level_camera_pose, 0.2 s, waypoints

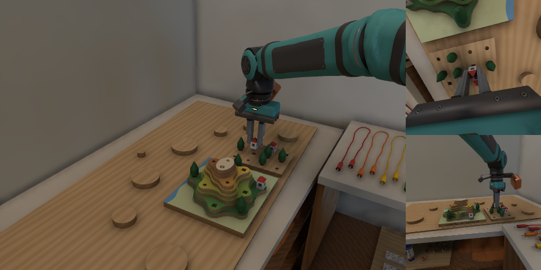R 145 476 825, 0 100 0, -87 0 50, 18. Camera 503, 0 49 87, 100 1 0
R536619456500600500413500550018

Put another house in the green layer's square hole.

R534606451500600500413500549014
